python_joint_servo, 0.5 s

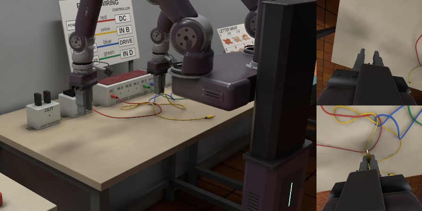R joints -20 32 37 89 0 22 20, 422 -60 94, 0 0 -100, -1 -100 0, 10. L joints 24 36 13 113 0 18 -4, 383 334 126, -1 -1 -100, 34 -94 0, 28. Torso joints 822. Base. Camera -718 1147 613, 65 -69 -33, -72 -69 2
right.servo_j([-0.342, 0.557, 0.640, 1.553, -0.006, 0.386, 0.354])
right.gripper.move(0.010)
left.servo_j([0.419, 0.636, 0.234, 1.968, 0.005, 0.310, -0.073])
left.gripper.move(0.028)
torso.move(0.822)
base.move(0.000, 0.000, 0.000)

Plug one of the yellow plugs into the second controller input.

right.servo_j([-0.338, 0.555, 0.642, 1.556, 0.000, 0.383, 0.346])
right.gripper.move(0.000)
left.servo_j([0.415, 0.633, 0.234, 1.971, -0.002, 0.309, -0.063])
base.move(0.007, 0.010, 0.085)
